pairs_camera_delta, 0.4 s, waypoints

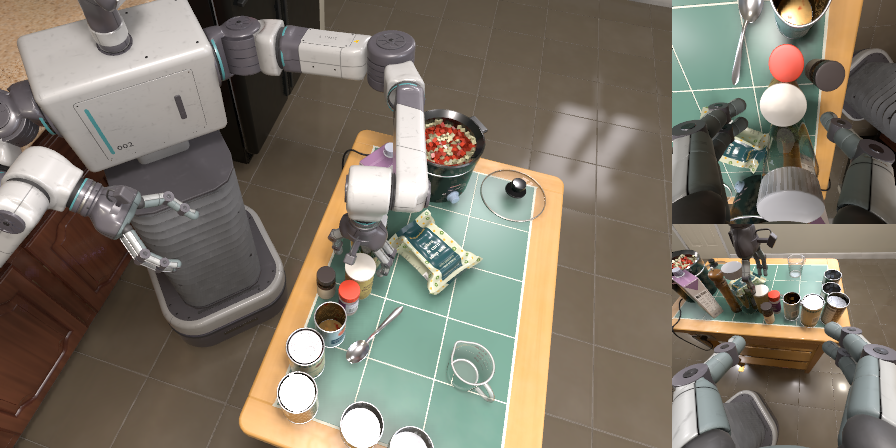R -275 25 825, 81 42 41, -17 84 -52, 88, tips 0 -53 145, 12 52 147, -12 52 147. L 51 71 963, 0 54 84, -91 -36 22, 82, tips 0 50 146, 12 -49 147, -12 -49 147. Camera 999, 1 -54 -84

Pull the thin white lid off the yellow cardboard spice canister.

R: position x=+0 y=+0 z=+0 grip=+1 thumb thumb_x=+0 thumb_y=+0 thumb_z=+0 index index_x=+0 index_y=+0 index_z=+0 middle middle_x=+0 middle_y=+0 middle_z=+0 | L: position x=+1 y=+21 z=+36 rotation rx=+0.0 ry=+0.0 rz=-0.1 grip=+1 thumb thumb_x=+0 thumb_y=+0 thumb_z=+0 index index_x=+0 index_y=-1 index_z=+0 middle middle_x=+0 middle_y=+0 middle_z=+0
